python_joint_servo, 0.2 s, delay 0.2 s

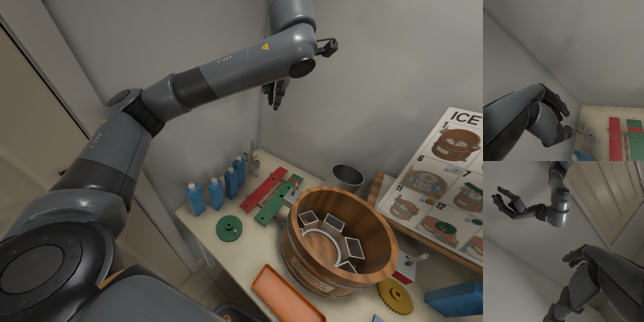R joints 78 91 -55 114 46 19 -22, 593 -120 650, 88 39 26, -44 88 19, 96, tips 17 -13 122, 29 106 123, 6 107 125, -18 107 121. L joints 84 54 -51 105 61 -107 81, 615 128 394, 2 1 -100, -92 -39 -2, 17, tips 16 -30 123, 25 -64 125, 6 -64 124, -13 -40 67. Torso joints 573. Base. Camera 127 33 594, 68 29 -67, 39 -92 0
right.servo_j([1.365, 1.580, -0.964, 1.984, 0.801, 0.332, -0.382])
right.gripper.move(0.096)
right.move_thumb(0.017, -0.013, 0.122)
right.move_index(0.029, 0.106, 0.123)
right.move_middle(0.006, 0.107, 0.125)
right.move_ring(-0.018, 0.107, 0.121)
left.servo_j([1.465, 0.945, -0.897, 1.834, 1.069, -1.868, 1.417])
left.gripper.move(0.017)
left.move_thumb(0.016, -0.030, 0.123)
left.move_index(0.025, -0.064, 0.125)
left.move_middle(0.006, -0.064, 0.124)
left.move_ring(-0.013, -0.040, 0.067)
torso.move(0.573)
base.move(0.000, 0.000, 0.000)

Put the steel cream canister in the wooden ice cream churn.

right.servo_j([1.517, 1.594, -1.002, 2.029, 1.286, -0.148, -0.052])
right.move_index(0.029, 0.106, 0.124)
left.servo_j([1.466, 0.945, -0.896, 1.833, 1.070, -1.869, 1.416])
left.gripper.move(0.018)
left.move_middle(0.006, -0.064, 0.125)
left.move_ring(-0.013, -0.041, 0.067)
